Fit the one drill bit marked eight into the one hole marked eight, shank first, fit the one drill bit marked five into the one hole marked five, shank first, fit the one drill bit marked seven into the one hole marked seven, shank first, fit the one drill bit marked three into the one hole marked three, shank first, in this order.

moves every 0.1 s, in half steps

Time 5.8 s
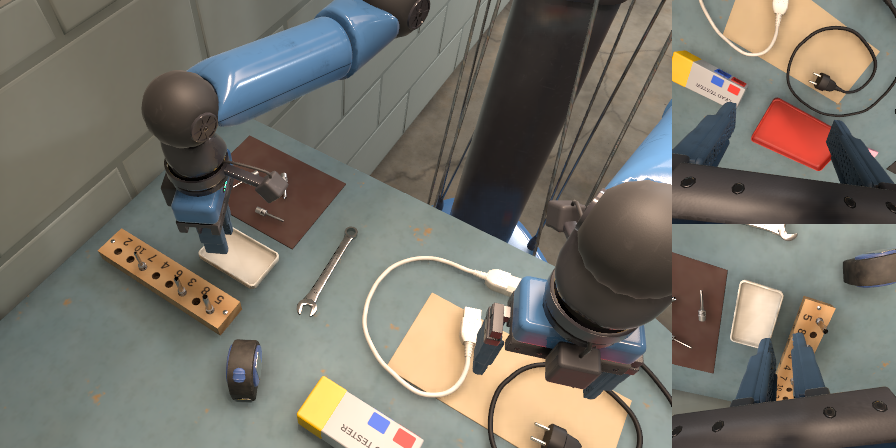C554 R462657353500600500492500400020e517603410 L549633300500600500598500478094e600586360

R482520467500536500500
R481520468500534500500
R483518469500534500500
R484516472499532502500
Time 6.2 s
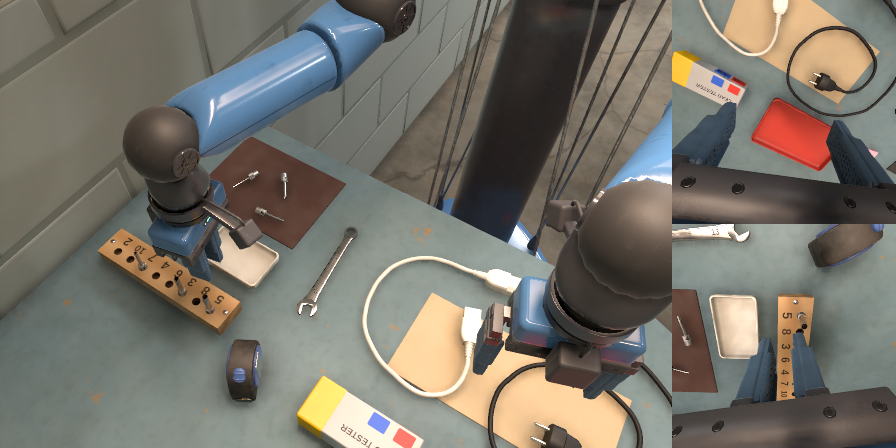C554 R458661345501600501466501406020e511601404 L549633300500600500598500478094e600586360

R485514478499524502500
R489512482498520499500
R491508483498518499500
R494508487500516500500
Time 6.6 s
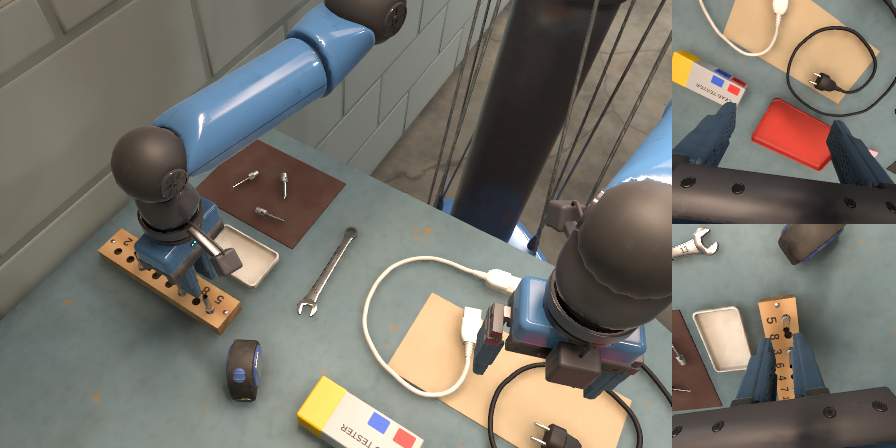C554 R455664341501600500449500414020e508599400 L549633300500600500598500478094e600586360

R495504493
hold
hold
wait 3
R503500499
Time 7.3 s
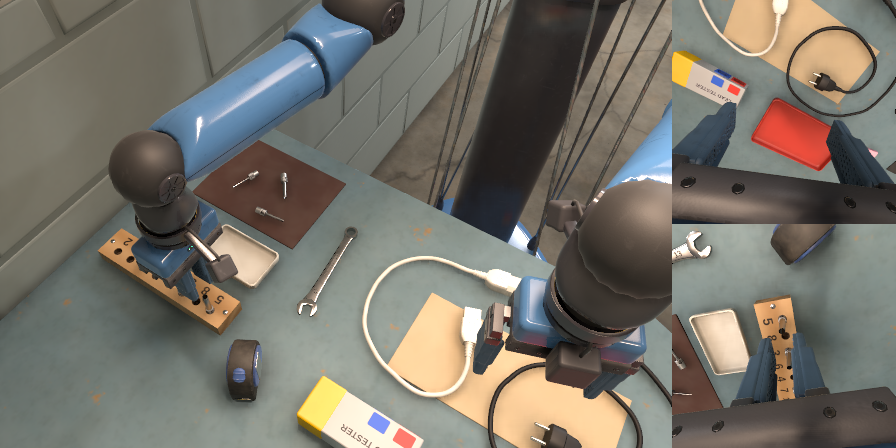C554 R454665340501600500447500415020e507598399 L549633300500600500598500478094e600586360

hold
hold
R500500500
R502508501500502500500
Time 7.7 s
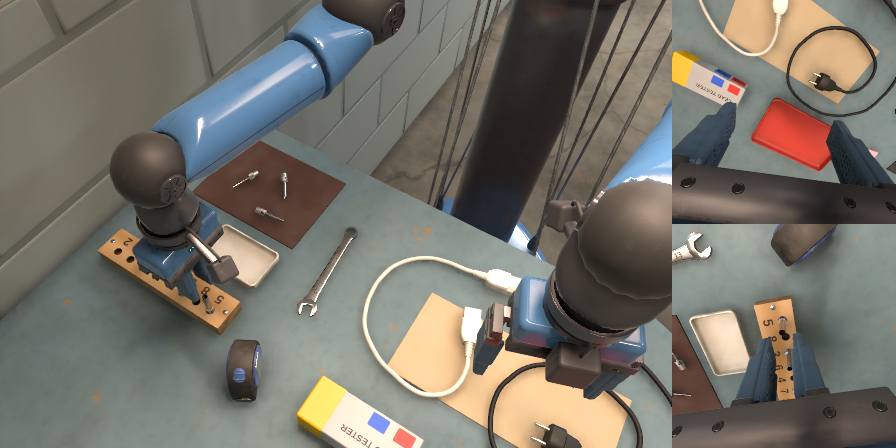C554 R454665340501600500447500415020e507598399 L549633300500600500598500478094e600586360

R502518501
R502534501
R503546499499500502500
R503550499
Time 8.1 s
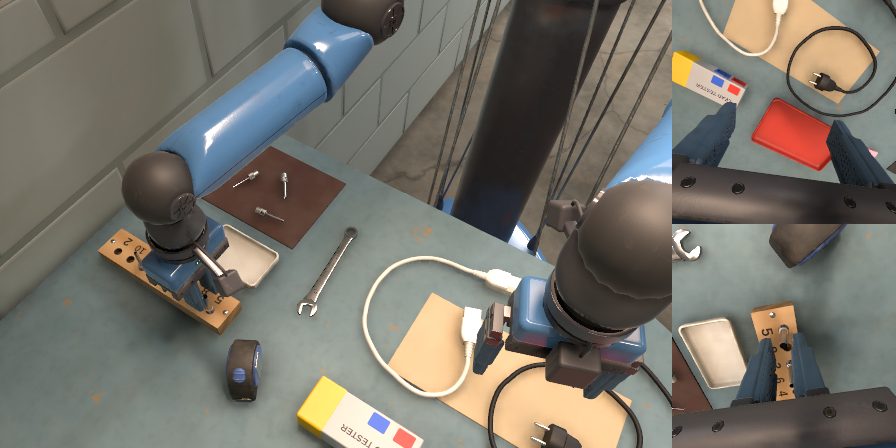C554 R455674340500600500446500416020e507598398 L549633300500600500598500478094e600586360

R500546500
R500536500
R500524500
R500512500
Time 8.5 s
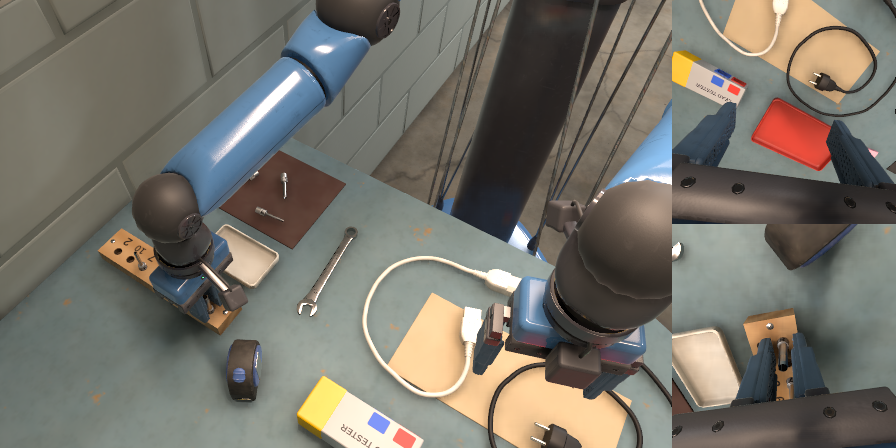C554 R455681340500600500446500416020e506597397 L549633300500600500598500478094e600586360

hold
hold
R502498501500500500480
hold
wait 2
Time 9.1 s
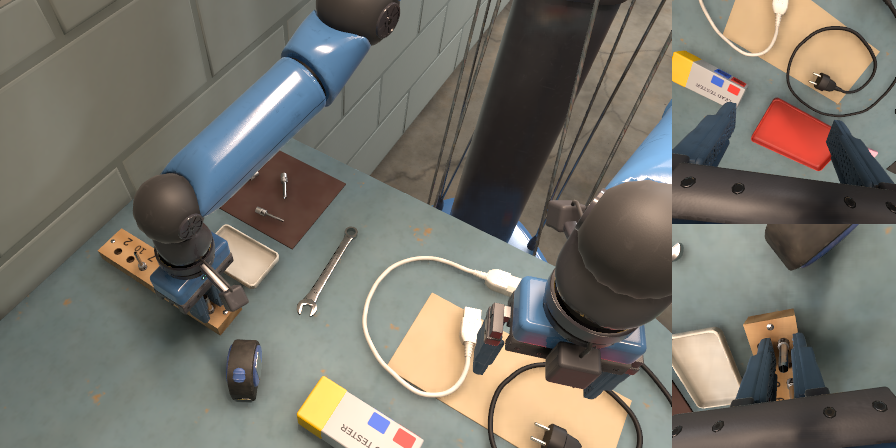C554 R455681340500600500446500416020e506597397 L549633300500600500598500478094e600586360

hold
hold
R499496502
R499480502
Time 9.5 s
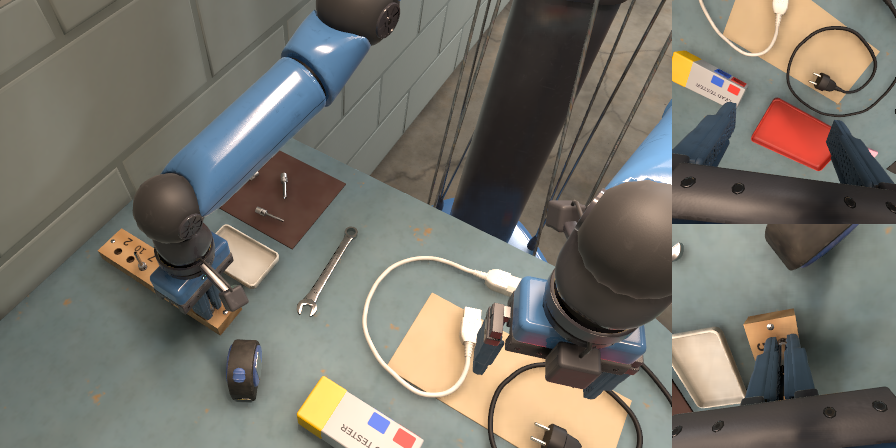C554 R455681340500600500447500416009e506597397 L549633300500600500598500478094e600586360

R496464502
R481466512
R469478521
R472500516
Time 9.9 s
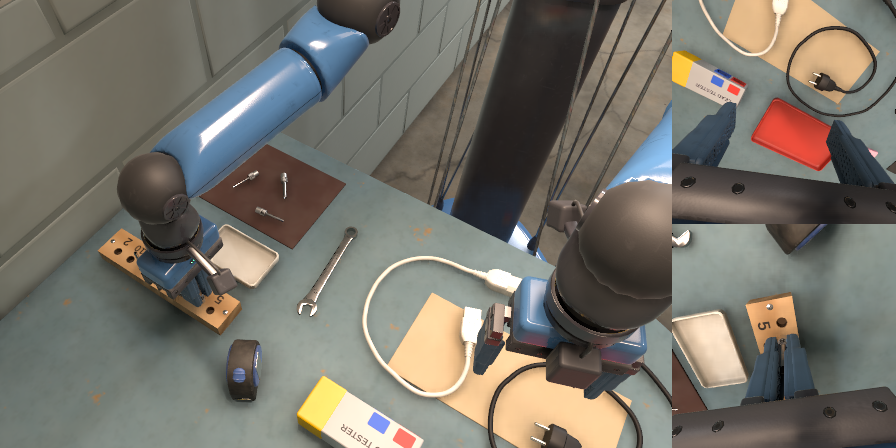C554 R451674342500600500447500416009e505598399 L549633300500600500598500478094e600586360

R486518508
R495518504
R500508500
R501502498
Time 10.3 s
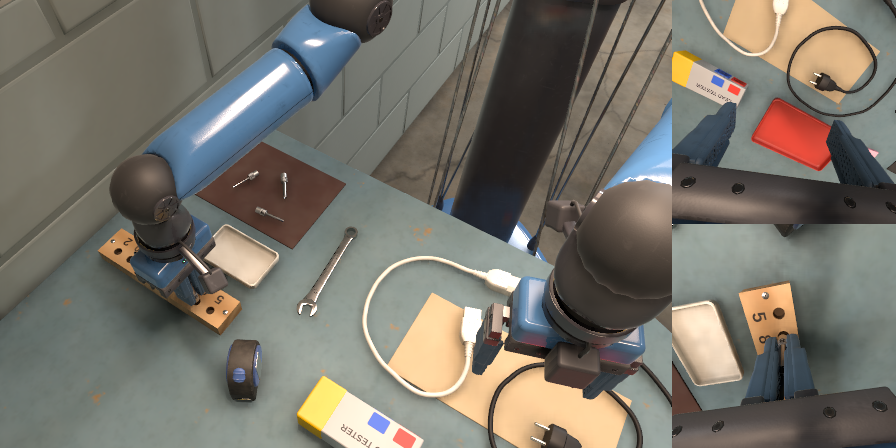C554 R449677343500600500446500416009e504597398 L549633300500600500598500478094e600586360

R500500500
hold
hold
hold
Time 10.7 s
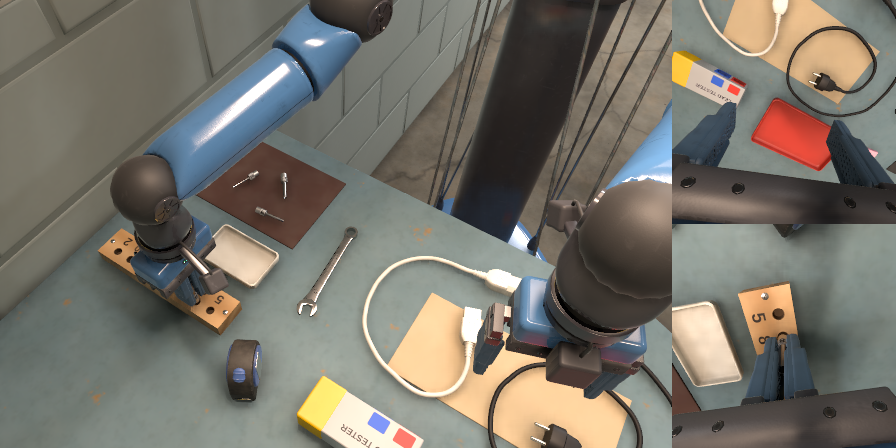C554 R449678343500600500446500416009e504597398 L549633300500600500598500478094e600586360

hold
R503502499
R502506501
R500508500
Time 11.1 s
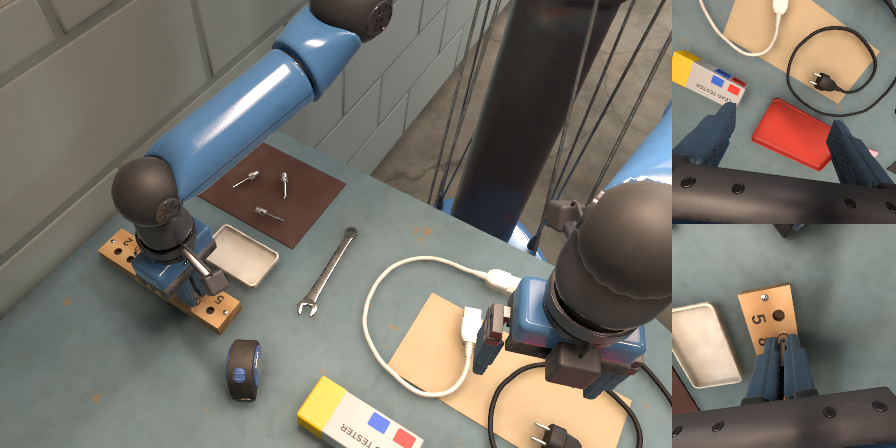C554 R450678343500600500446500416009e504597398 L549633300500600500598500478094e600586360

R500508500
R500510500
R500510500
R500508500
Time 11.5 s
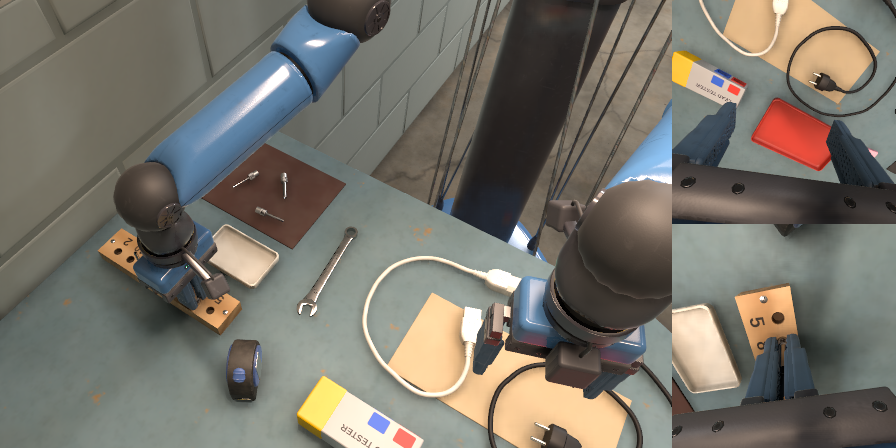C554 R450680343500600500446500416009e503596397 L549633300500600500598500478094e600586360

hold
hold
R500502500500500500511
hold
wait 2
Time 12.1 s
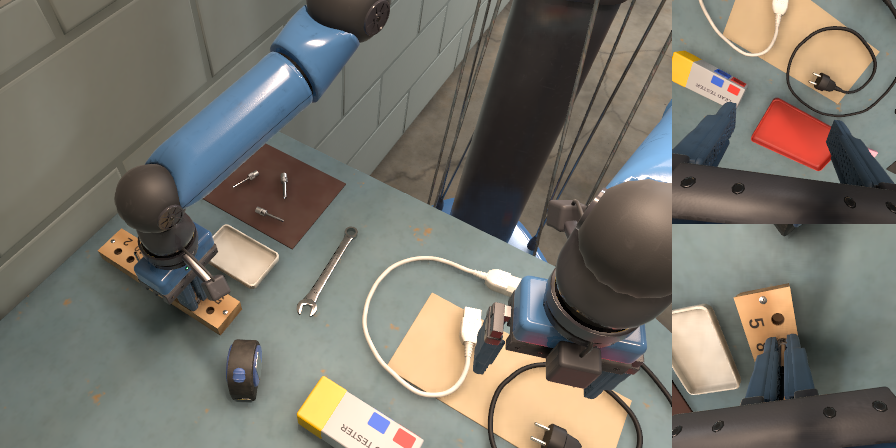C554 R450681343500600500446500416009e503596397 L549633300500600500598500478094e600586360

hold
hold
R502496501
R502484501
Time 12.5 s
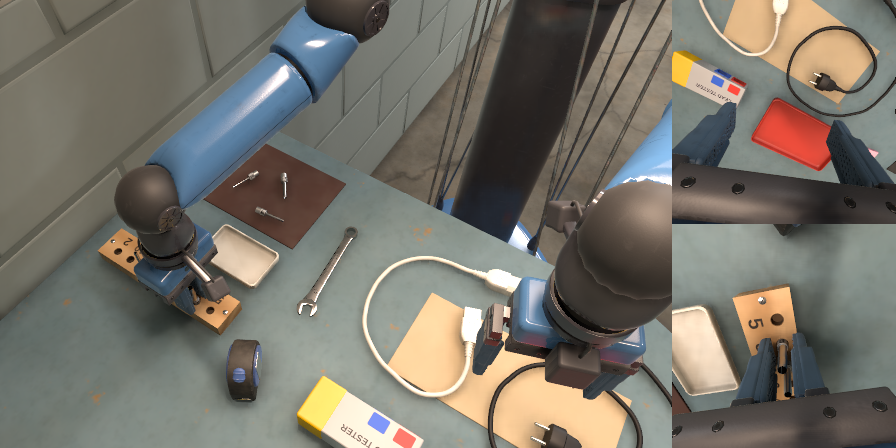C554 R449681343500600500446500416020e503596397 L549633300500600500598500478094e600586360

R499470502
R494450506
R484440512
R456458528
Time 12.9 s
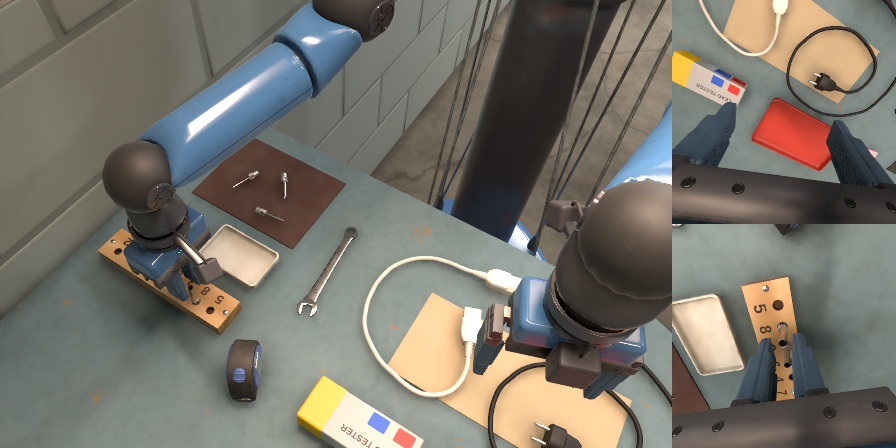C554 R448671344500600500447499415020e504598399 L549633300500600500598500478094e600586360

R431482543
R421494549
R425498546
R444500537
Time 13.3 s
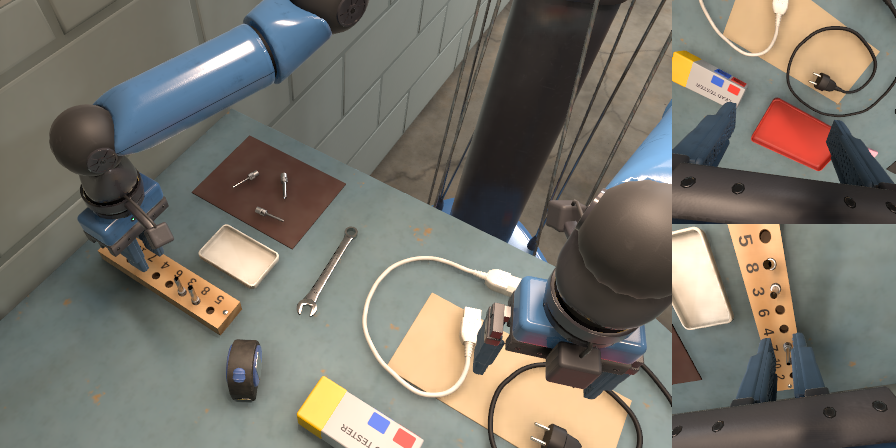C554 R434669353500600500447500416020e496594400 L549633300500600500598500478094e600586360

R465498524
R485496510
R498498503
hold
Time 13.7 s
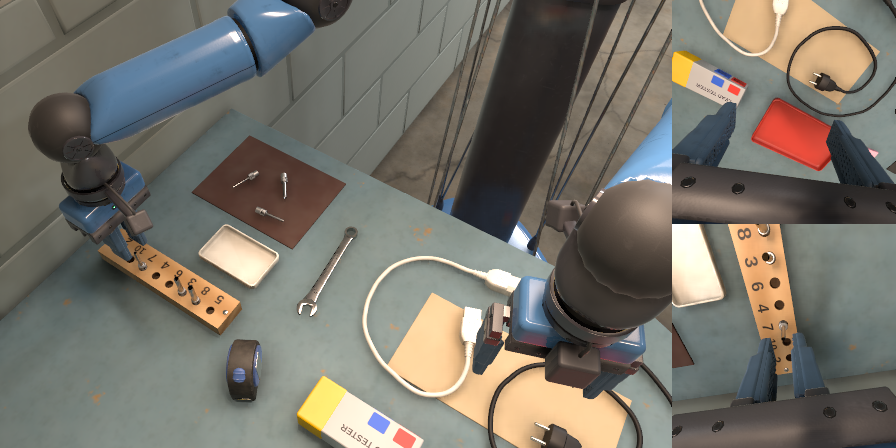C554 R427669357500600500447500415020e493593400 L549633300500600500598500478094e600586360

hold
R500510500
R500524500
R501540498
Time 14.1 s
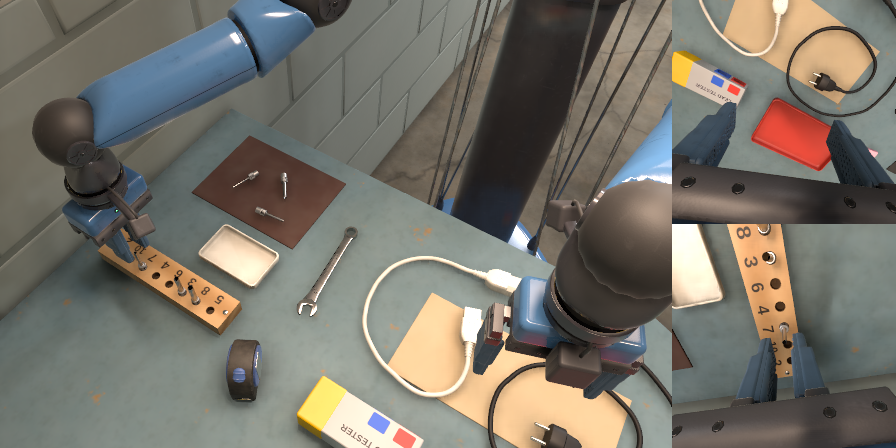C554 R428671358500600500447500416020e492593400 L549633300500600500598500478094e600586360

R501548498
R500542500
R500530500
hold
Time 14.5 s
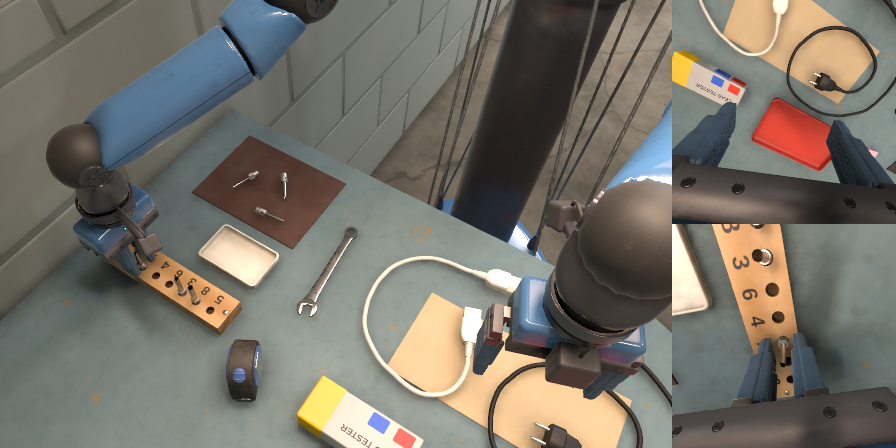C554 R427681357500600500446500416020e489590398 L549633300500600500598500478094e600586360

R500502500
hold
R500500500500500500480
hold
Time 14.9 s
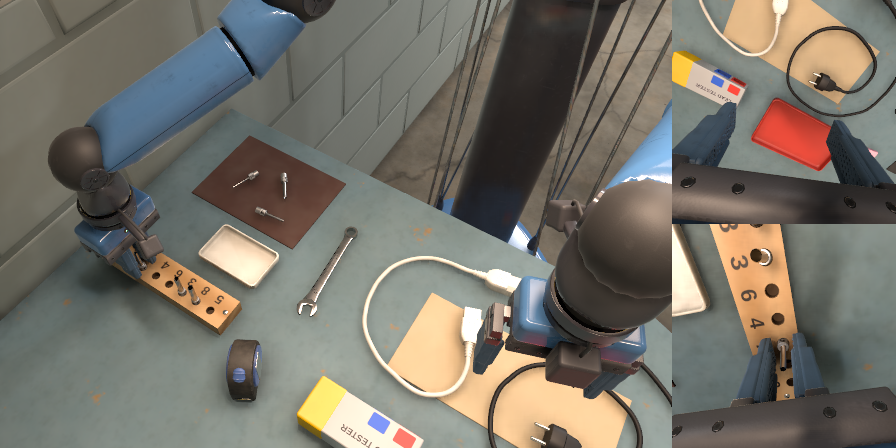C554 R428681357500600500446500416020e488590397 L549633300500600500598500478094e600586360

hold
hold
hold
hold
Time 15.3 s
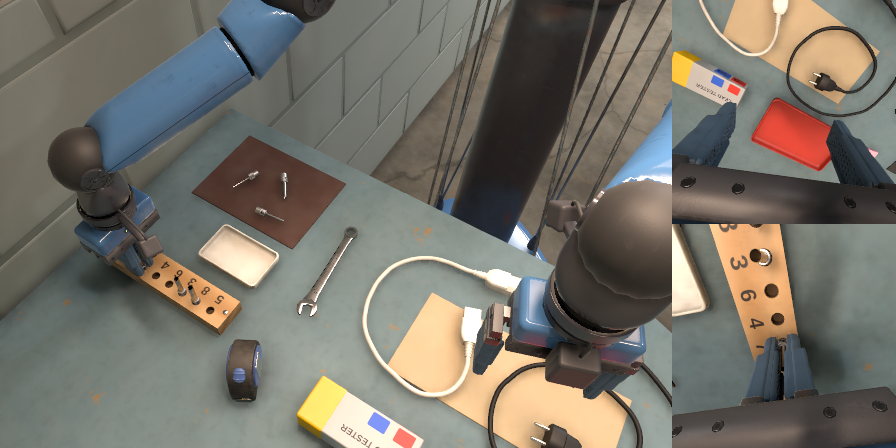C554 R427681357500600500446500416009e488590397 L549633300500600500598500478094e600586360

R500496500
R500480500
R505462499
R525450485
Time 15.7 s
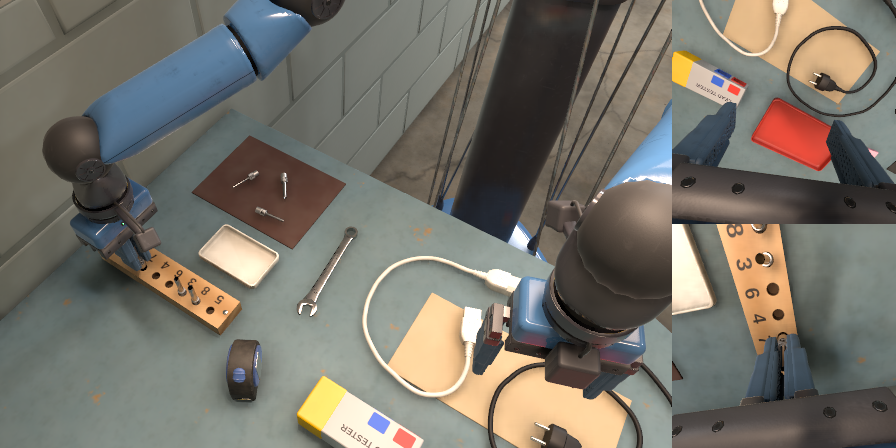C554 R428675357500600500446500416009e491591399 L549633300500600500598500478094e600586360

R550448469
R572452456
R583458449
R587474446
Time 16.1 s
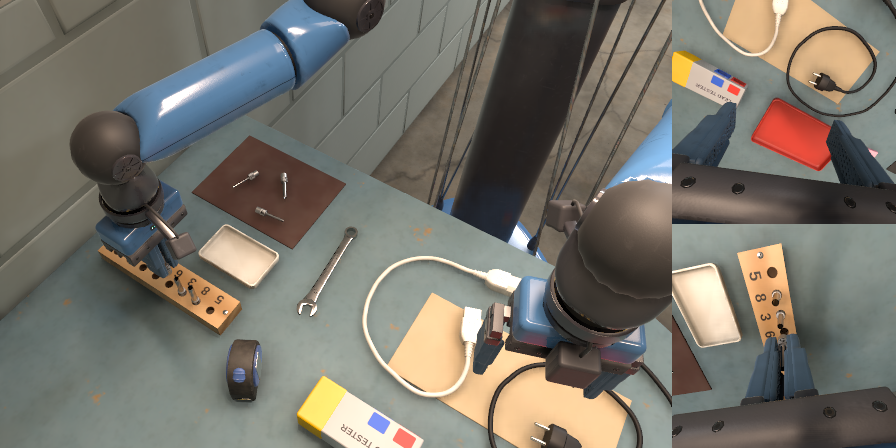C554 R444665347499600500446500416009e502597400 L549633300500600500598500478094e600586360

R582494450
R558528464
R533554480
R514556492
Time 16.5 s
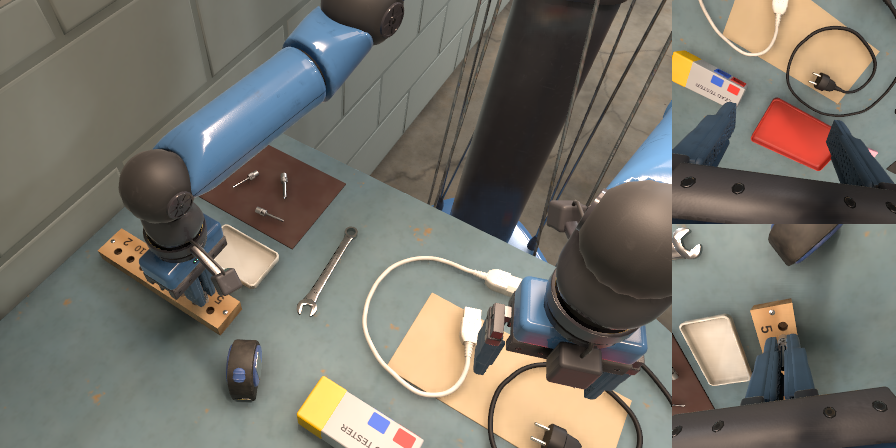C554 R455673340500600500447501416009e507598398 L549633300500600500598500478094e600586360

R504542498
R500524500
R502510501
R502502501
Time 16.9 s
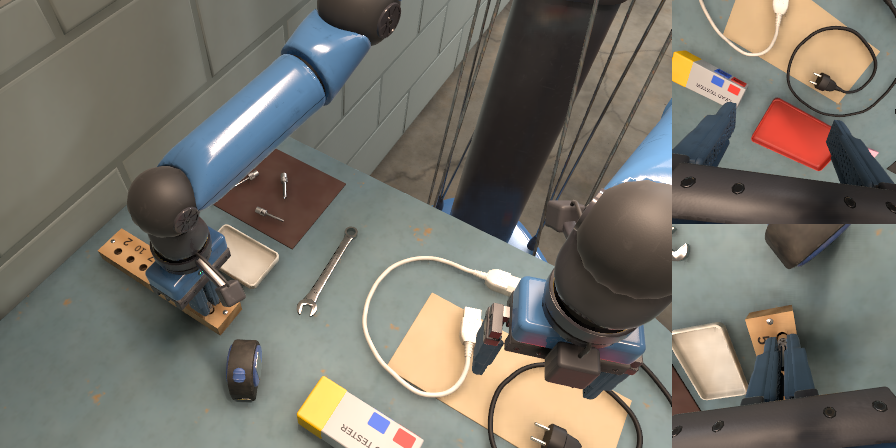C554 R455678340500600500446500416009e506597397 L549633300500600500598500478094e600586360

hold
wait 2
R500500500
R500502500
R500504500
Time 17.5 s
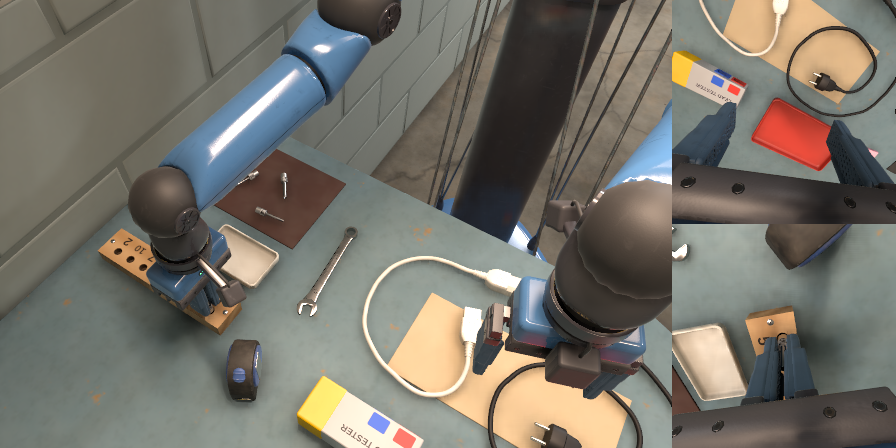C554 R455678340500600500446500416009e506597397 L549633300500600500598500478094e600586360

R499506502
R501508503
R502510501
R500514500
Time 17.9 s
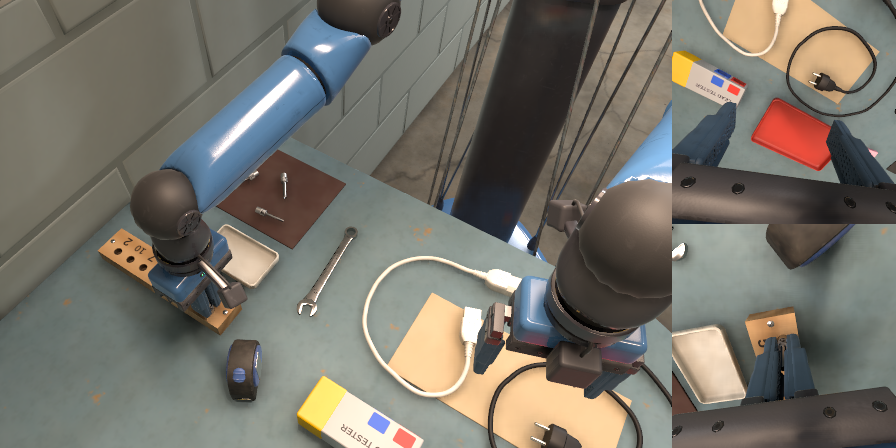C554 R455680340500600500446500416009e506597397 L549633300500600500598500478094e600586360

R498512499
R500506500
hold
hold
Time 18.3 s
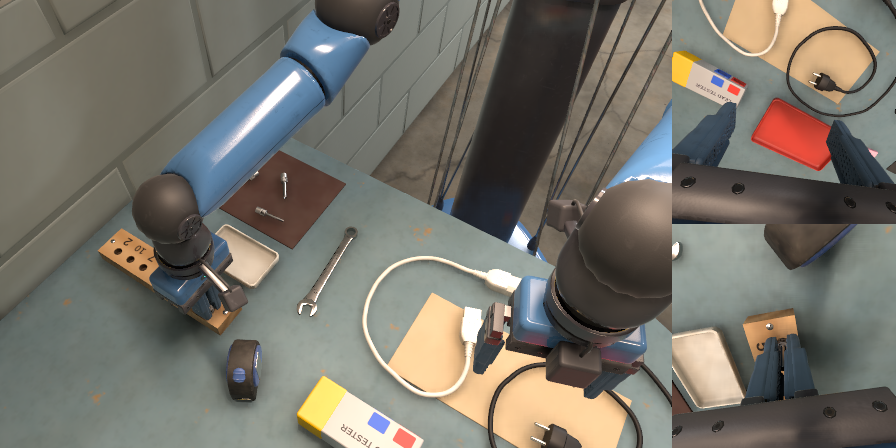C554 R455681340500600500446500416009e505597396 L549633300500600500598500478094e600586360

hold
R500502500500500500511
hold
hold
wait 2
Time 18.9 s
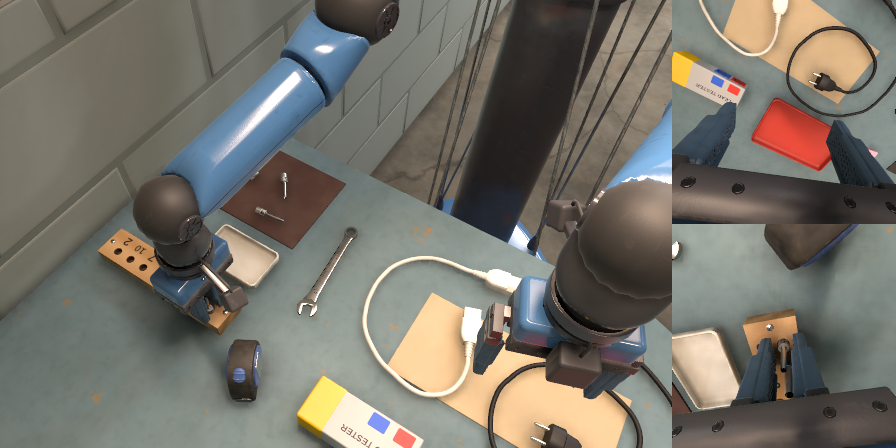C554 R455681340500600500446500416020e505597396 L549633300500600500598500478094e600586360

hold
R500492500
R500480500
R499462502
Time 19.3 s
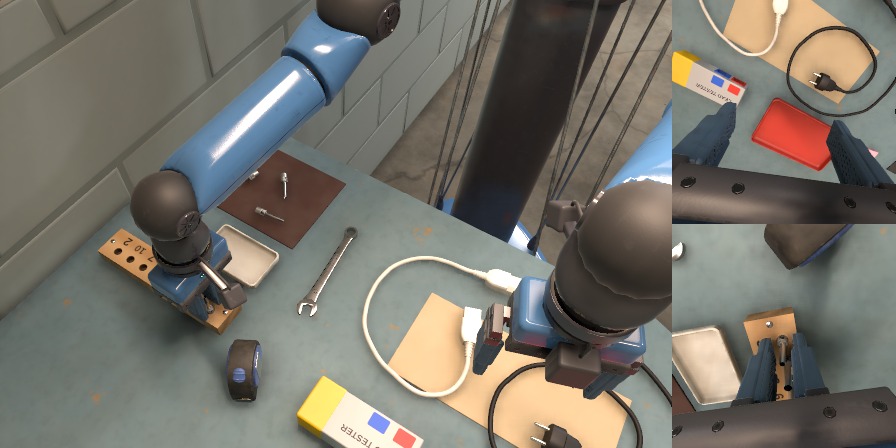C554 R455678340500600500447500416020e506597397 L549633300500600500598500478094e600586360

R495444504
R480446514
R455466529
R446486533
